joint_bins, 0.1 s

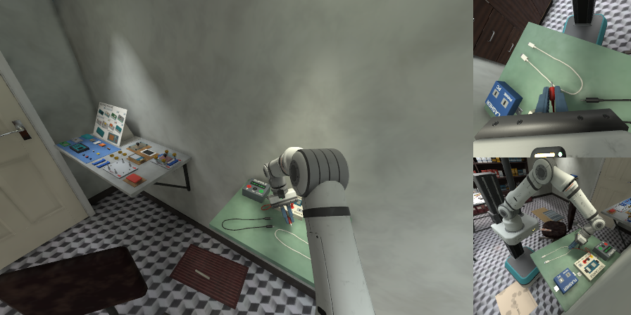R joints -19 44 86 -17 79 10, 562 114 74, -34 -43 -83, -35 88 -32, 11. Torso joints 492. Base. Camera 8 190 696, 82 23 -53, 28 -96 1

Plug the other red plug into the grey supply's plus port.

122 125 128 118 119 146 1 128 128 128 128
